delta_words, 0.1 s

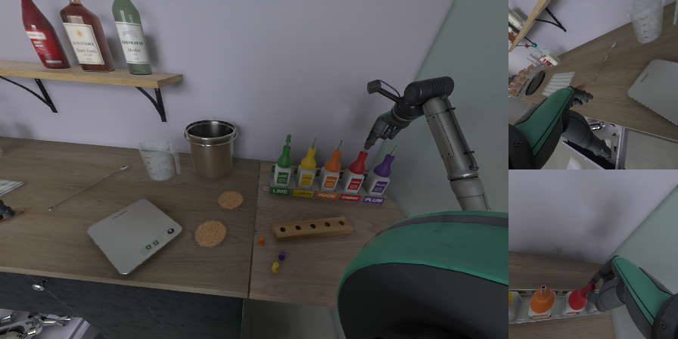R 397 240 548, -15 98 11, 49 -2 87, 1, tips 14 35 123, 17 57 125, 7 45 63, -10 43 56, -22 42 51. L -473 320 215, 0 100 0, 58 0 -81, 96, tips 15 12 123, 21 -106 124, 4 -106 125, -13 -107 122, -28 -104 102. Base. Head -36 29. Camera 473, 3 56 83, 100 -6 0

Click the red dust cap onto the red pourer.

R right 1 down 2 close 1t500503499i501496499m500500501r500500500l500500500 L right 0 B500500500
